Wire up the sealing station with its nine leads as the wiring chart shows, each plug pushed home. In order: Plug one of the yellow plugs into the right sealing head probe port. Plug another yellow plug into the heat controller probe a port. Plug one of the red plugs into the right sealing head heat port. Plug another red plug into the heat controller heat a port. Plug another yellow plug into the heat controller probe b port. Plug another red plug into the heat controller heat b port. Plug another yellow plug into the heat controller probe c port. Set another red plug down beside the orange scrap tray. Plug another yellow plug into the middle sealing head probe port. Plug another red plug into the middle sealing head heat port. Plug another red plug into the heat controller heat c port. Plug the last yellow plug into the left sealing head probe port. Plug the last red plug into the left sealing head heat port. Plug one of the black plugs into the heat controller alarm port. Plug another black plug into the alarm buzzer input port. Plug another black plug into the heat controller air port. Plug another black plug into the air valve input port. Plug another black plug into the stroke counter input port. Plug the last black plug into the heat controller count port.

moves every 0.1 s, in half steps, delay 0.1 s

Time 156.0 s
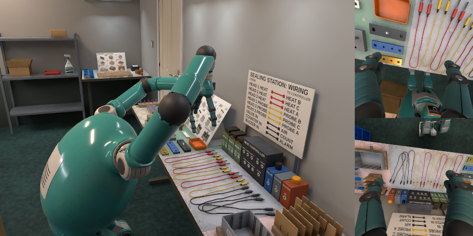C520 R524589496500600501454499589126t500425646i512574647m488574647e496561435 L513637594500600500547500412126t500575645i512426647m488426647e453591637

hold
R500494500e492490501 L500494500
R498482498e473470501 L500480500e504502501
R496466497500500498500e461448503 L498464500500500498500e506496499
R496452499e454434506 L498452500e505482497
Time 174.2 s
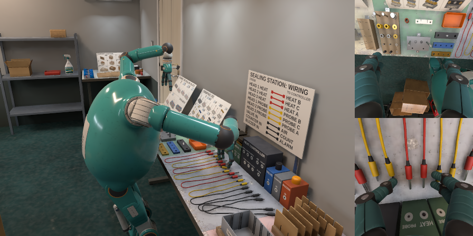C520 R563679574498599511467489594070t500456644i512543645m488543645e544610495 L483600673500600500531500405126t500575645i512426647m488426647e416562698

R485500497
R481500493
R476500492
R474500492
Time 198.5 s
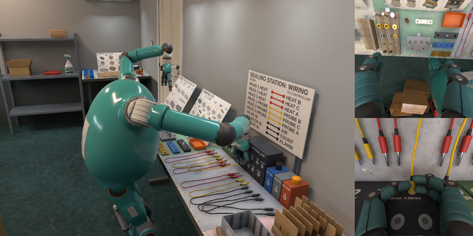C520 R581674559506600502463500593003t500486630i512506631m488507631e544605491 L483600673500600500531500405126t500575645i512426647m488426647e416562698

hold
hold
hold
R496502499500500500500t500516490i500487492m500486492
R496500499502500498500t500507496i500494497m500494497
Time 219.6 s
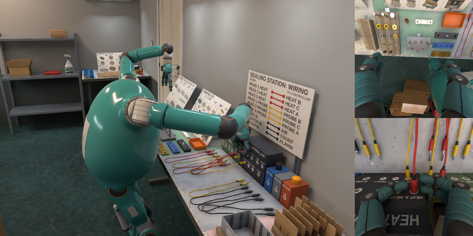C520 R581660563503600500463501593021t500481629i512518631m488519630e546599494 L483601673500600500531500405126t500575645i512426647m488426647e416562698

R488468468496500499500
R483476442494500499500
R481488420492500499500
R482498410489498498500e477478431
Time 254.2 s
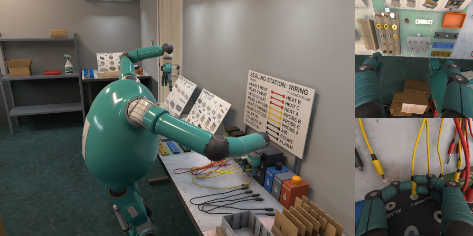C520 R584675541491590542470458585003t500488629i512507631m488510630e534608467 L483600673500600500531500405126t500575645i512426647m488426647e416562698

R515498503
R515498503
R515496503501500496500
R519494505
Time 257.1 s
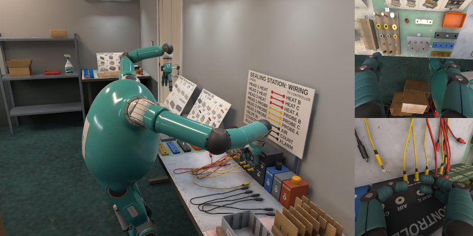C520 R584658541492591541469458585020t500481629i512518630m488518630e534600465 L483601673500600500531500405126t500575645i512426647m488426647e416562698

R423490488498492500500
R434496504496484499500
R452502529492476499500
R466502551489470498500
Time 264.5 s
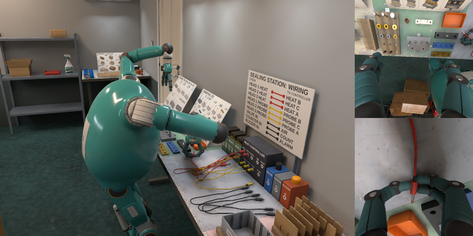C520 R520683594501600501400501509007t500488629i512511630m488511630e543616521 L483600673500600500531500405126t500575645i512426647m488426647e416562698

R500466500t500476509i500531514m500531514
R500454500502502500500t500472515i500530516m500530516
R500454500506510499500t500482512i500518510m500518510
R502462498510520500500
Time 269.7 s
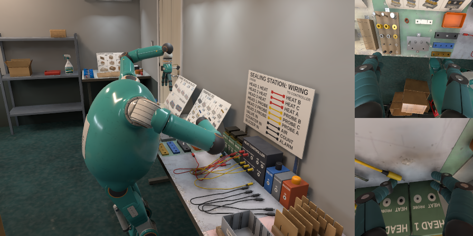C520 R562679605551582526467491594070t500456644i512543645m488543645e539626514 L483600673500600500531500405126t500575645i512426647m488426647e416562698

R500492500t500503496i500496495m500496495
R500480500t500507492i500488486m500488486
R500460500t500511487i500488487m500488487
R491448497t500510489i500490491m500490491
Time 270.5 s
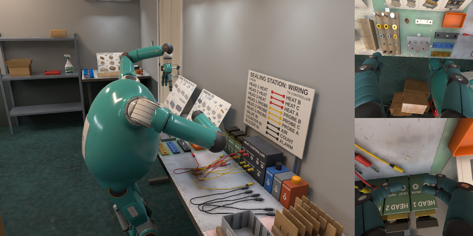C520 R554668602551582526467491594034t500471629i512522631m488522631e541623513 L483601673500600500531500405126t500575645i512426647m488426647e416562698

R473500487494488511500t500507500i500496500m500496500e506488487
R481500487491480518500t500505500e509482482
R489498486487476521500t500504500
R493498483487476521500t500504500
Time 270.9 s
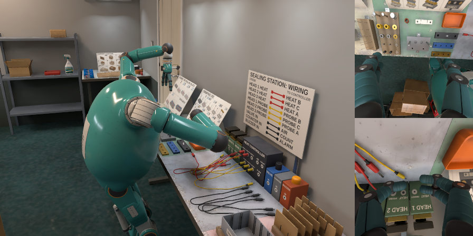C520 R548668599541587526458492590023t500478630i512518631m488518631e542622510 L483601673500600500531500405126t500575645i512426647m488426647e416562698

R499496482487476519500t500500499i500499499m500499499
R503498481485474519500t500504497i500496498m500496498
R507498481485476519500t500501500i500499500m500499500
R509498482483476517500t500504499i500497499m500497499
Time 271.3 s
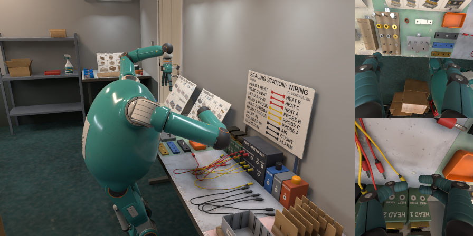C520 R548668595524595522442495582018t500481628i512516629m488516629e544617507 L483600673500600500531500405126t500575645i512426647m488426647e416562698

R513498483483476517500t500500501i500502501m500502501
R516498487482476515500t500500501
R519500491482476515500
R519500494482476513500
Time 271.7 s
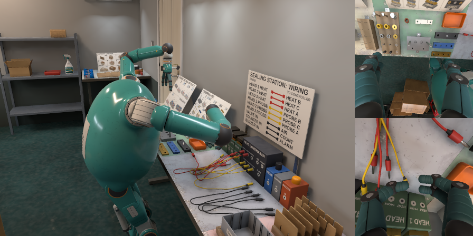C520 R550668592509599513429498570018t500482629i512517630m488517630e545613507 L483600673500600500531500405126t500575645i512426647m488426647e416562698

R522498500484478511500
R523498504486482511500
R532500508491488506500
R539500511
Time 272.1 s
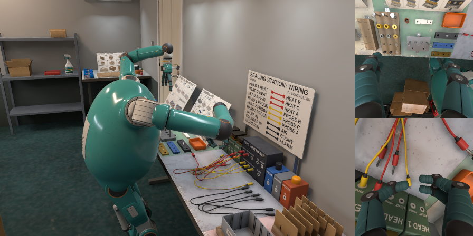C520 R555668591500600502419499559018t500482629i512517630m488517630e546609514 L483600673500600500531500405126t500575645i512426647m488426647e416562698

R536500510
R524498508
R513500506
hold
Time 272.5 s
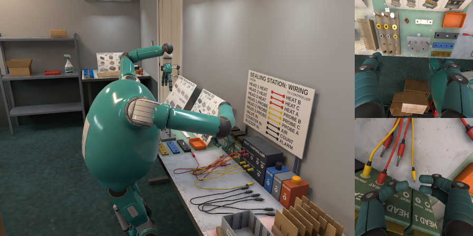C520 R561668593500600501419500558018t500482629i512517630m488517630e546608518 L483600673500600500531500405126t500575645i512426647m488426647e416562698

R500500500
hold
hold
hold
R502510502
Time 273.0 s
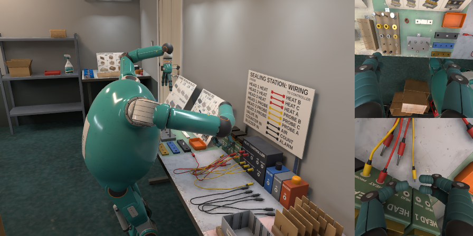C520 R562668594501600501419500558018t500482629i512517630m488517630e546608518 L483600673500600500531500405126t500575645i512426647m488426647e416562698

R502520502
R500536502
R500550500498502500500
R500558500
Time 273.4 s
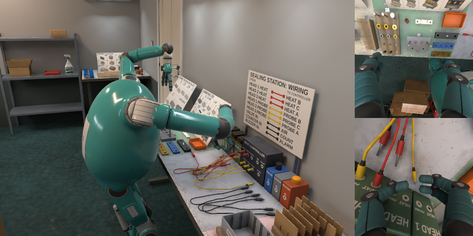C520 R562674594500600501419500558018t500482629i512517630m488517630e545610519 L483600673500600500531500405126t500575645i512426647m488426647e416562698

R500556500
R500542500
R502526498
R500512498
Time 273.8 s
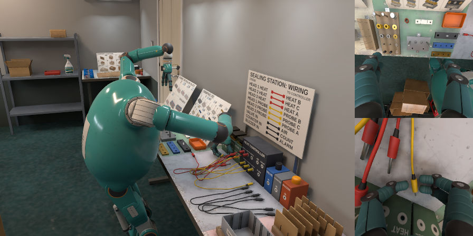C520 R562684594500600500419500559018t500482629i512517630m488517630e543616521 L483600673500600500531500405126t500575645i512426647m488426647e416562698

R500506498
hold
Rt500499501
hold
Ri500501501m500501501
R499506496t500504501i500497501m500497501
Ri500496501m500496501
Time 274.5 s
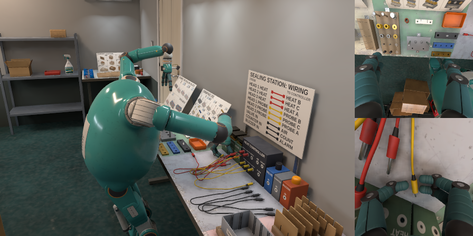C520 R562684594501600500419500559018t500482629i512517630m488517630e543616521 L483601673500600500531500405126t500575645i512426647m488426647e416562698

Rt500504500i500495500
Rt500504500i500495500m500495500
Ri500495500m500495500
Rt500500501i500495500
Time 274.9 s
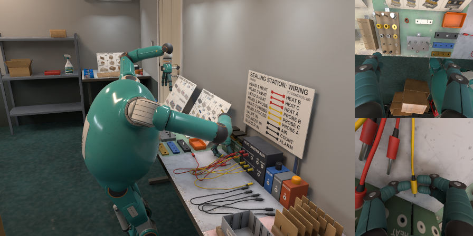C520 R562684594500600501419500559010t500486629i512513630m488514630e543616520 L483601673500600500531500405126t500575645i512426647m488426647e416562698

Rt500501498i500498499m500498499
Rt500508494i500494496m500494496
Rt500515490i500489493m500489493
Rt500515490i500488493m500489494
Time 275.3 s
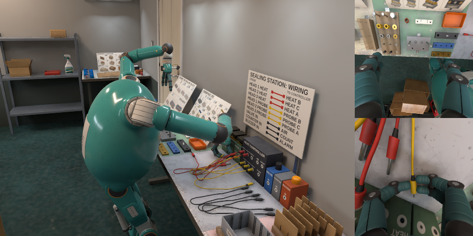C520 R562684594500600501419500559007t500487628i512510629m488511629e543617520 L483601673500600500531500405126t500575645i512426647m488426647e416562698

R500502498t500515491i500487494m500488494
R500494498
R500482500
R500462502t500513492i500488493m500488494e508474497
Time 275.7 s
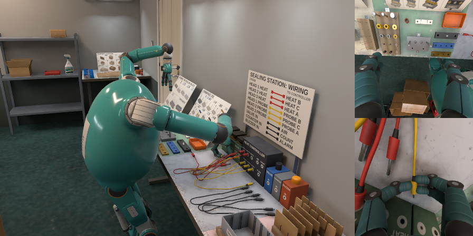C520 R562684594500600500419500559004t500489627i512510629m488510629e543617520 L483600673500600500531500405126t500575645i512426647m488426647e416562698

R496450501t500509495i500491495m500491496
R487440496
R479438494
R468454490
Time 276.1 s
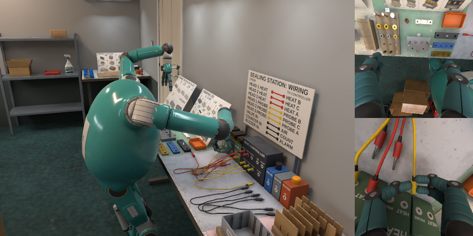C520 R561675594500600500419500559005t500489628i512510630m488510630e545611519 L483600673500600500531500405126t500575645i512426647m488426647e416562698

R459480487498502500500
R465494486498512498500
R473498487497524494500
R481502485495530493500
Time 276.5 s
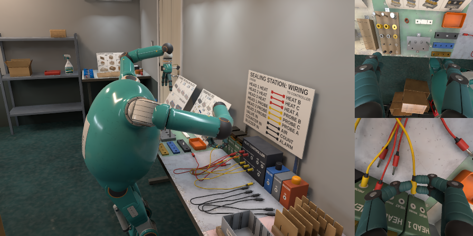C520 R553668591502600500422501562005t500489628i512510630m488510630e546609515 L483600673500600500531500405126t500575645i512426647m488426647e416562698

R486502480493532493500
R496500478493534493500
R504500479493534493500
R514502485493532493500
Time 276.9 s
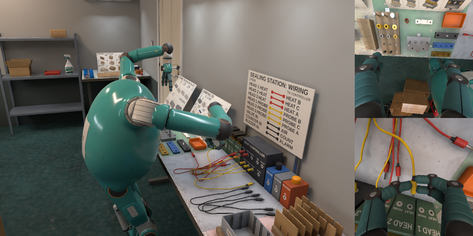C520 R551668587506600495438508578005t500489628i512510630m488510630e546610513 L483600673500600500531500405126t500575645i512426647m488426647e416562698

R521502492493532493500
R524500500493532493500
R525500506493530495500
R532504510495520497500
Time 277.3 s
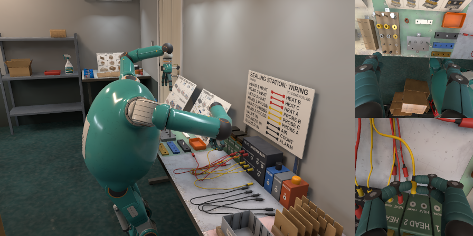C520 R555668585509599488460515590005t500489628i512510630m488510630e546609515 L483600673500600500531500405126t500575645i512426647m488426647e416562698

R539512511
R534526510
R528534509
R521524506
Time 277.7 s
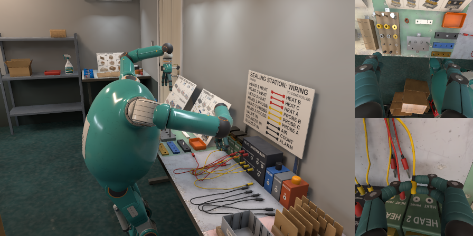C520 R562671587509598485468517593005t500489628i512510630m488510630e545610520 L483600673500600500531500405126t500575645i512426647m488426647e416562698

R517508505
R511500504
hold
hold
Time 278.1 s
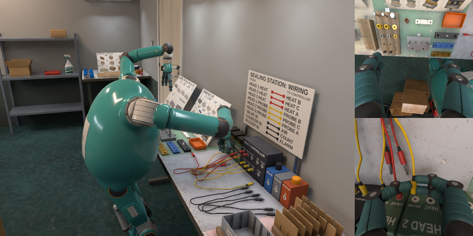C520 R566674588509598485468517593005t500489628i512510630m488510630e544611523 L483600673500600500531500405126t500575645i512426647m488426647e416562698

hold
R502502500500498500500
R504502501500494500500
R505504503500492500500
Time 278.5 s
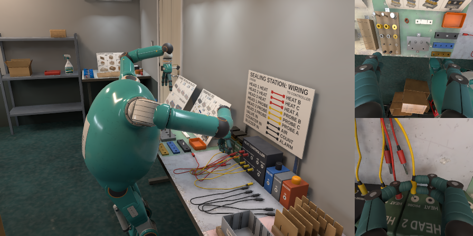C520 R566674588509598485467517593005t500489628i512510630m488510630e545611523 L483600673500600500531500405126t500575645i512426647m488426647e416562698

R505504503500492500500
R507504503500492500500
R509502503
R511500502
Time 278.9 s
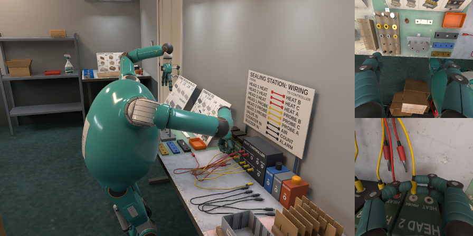C520 R567675589510598486462517591005t500489628i512510630m488510630e544611523 L483600673500600500531500405126t500575645i512426647m488426647e416562698

R511498504
R511500504
R513500504t500511494i500489494m500490494
R515498503t500513492i500488492m500489493
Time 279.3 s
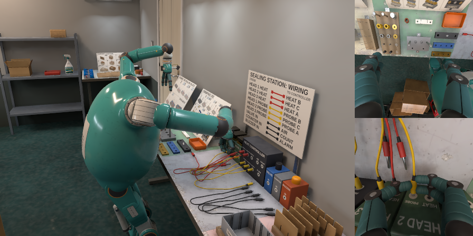C520 R569675590510598486461517591004t500488628i512510630m488510630e544611524 L483600673500600500531500405126t500575645i512426647m488426647e416562698

R515498503t500514491i500486491m500487492
R517498505
R521496504
R523496506
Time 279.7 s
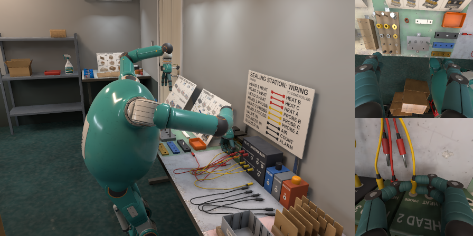C520 R570675590510598485461517591004t500489628i512510630m488510629e544610526 L483600672500600500531500405126t500575645i512426647m488426647e416562698

R525496506
R521496506t500515490i500487493m500488493
hold
hold
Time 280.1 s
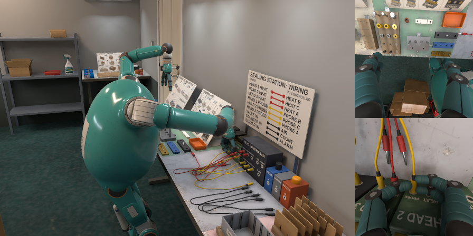C520 R571675590509598485461517590004t500489628i512510630m488510630e544610527 L483600672500600500531500405126t500575645i512426647m488426647e416562698

hold
R511498502
R502500500500500500500t500511492i500490494m500491494
R500500500t500504497i500496498m500497498
Rt500499500i500501500m500501500
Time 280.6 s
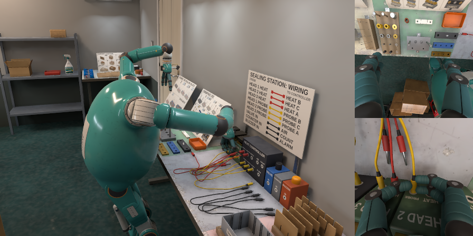C520 R571675590510598486461517590004t500489628i512510630m488510630e544610526 L483600673500600500531500405126t500575645i512426647m488426647e416562698

Rt500498500i500502500m500502500
R502500500t500497500i500503500m500503500
Rt500496500i500504500m500504500
Rt500495500i500506500m500505500
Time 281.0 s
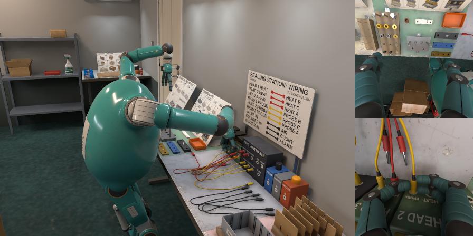C520 R571674590510598485461517590010t500485629i512513630m488513630e544610526 L483601673500600500531500405126t500575645i512426647m488426647e416562698

hold
Rt500497501m500503501
Rt500499501i500501501
Rt500499501m500502501
R498494500
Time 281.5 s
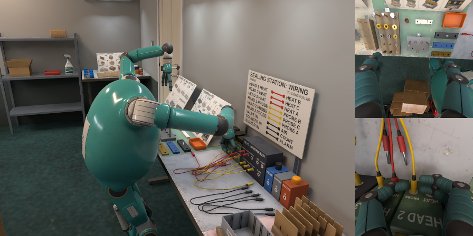C520 R571674590510598485461517590020t500481629i512518631m488517631e544610526 L483601673500600500531500405126t500575645i512426647m488426647e416562698

R494484499m500501500e506486497
R483472495500498500500
R468468490498496500500
R444478484496492501500
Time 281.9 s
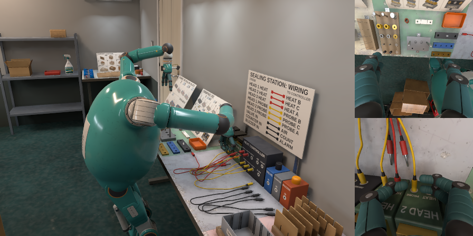C520 R568670589510598485460518590021t500480630i512518631m488518631e545608525 L483601673500600500531500405126t500575645i512426647m488426647e416562698

R429490480494488501500
R429498480494488501500
R442498482494492501500
R459500489496494501500
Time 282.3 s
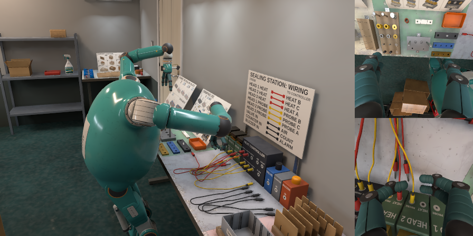C520 R555668585511598483453520586021t500480630i512518631m488518631e546608520 L483600673500600500531500405126t500575645i512426647m488426647e416562698

R474500492498496500500
hold
R498500498
hold
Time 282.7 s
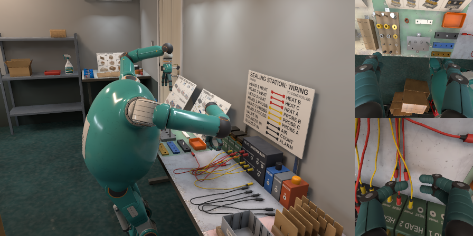C520 R550668584512598482451522585021t500480630i512518631m488518631e546609518 L483600673500600500531500405126t500575645i512426647m488426647e416562698

hold
R498502511502500502500
R493506519505500503500
R491516528509498504500
R492526532511498506500
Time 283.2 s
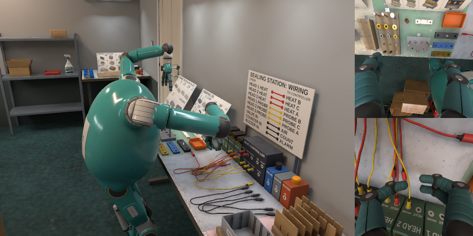C520 R549669586511598483451520585021t500480630i512518631m488518631e545609519 L483600673500600500531500405126t500575645i512426647m488426647e416562698

R495536519512498508500
R499544504514498508500
R506544489511498506500
R511536480509498504500
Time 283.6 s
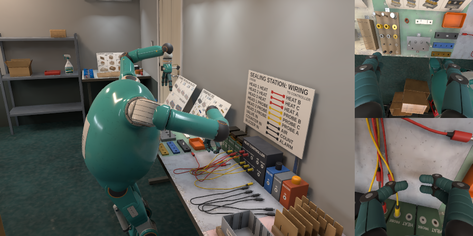C520 R548676590505600492449510586021t500480630i512518631m488518631e544615519 L483601673500600500531500405126t500575645i512426647m488426647e416562698

R519518468
R523506459
R526500455
R525500457
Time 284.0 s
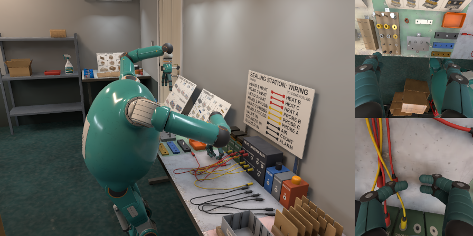C520 R552680584503600496448505585021t500480630i512518631m488518631e544617511 L483600673500600500531500405126t500575645i512426647m488426647e416562698

R520500466
R514502475
R506506487493502497500e502492500
R501512496489502494500t500499500
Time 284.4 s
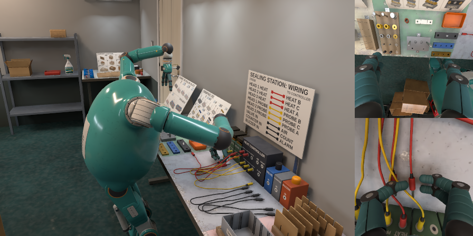C520 R556681577503600496448505585020t500481629i512518631m488518631e544616504 L483600673500600500531500405126t500575645i512426647m488426647e416562698

R500514502486500492500
R500516500489500494500
R500510498493500495500t500498501
R500504498498500498500
